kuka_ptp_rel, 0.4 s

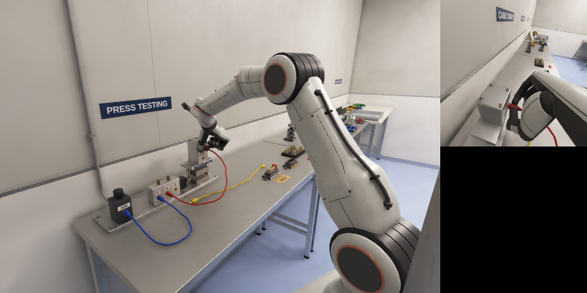R joints -4 32 80 -58 49 97, 847 -32 180, 42 16 -89, 36 -93 0, 0, tips 23 51 154, 26 80 157, 9 64 89, -14 61 79, -32 60 72. Torso joints 498. Base. Camera -102 382 529, 85 -44 -30, -46 -89 -1

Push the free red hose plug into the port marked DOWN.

PTP_REL {A1 -0.40, A2 1.60, A3 -2.37, A4 0.17, A5 0.96, A6 -0.69}
SET_base({forward -0.3, left -0.2, turn_left -0.03})
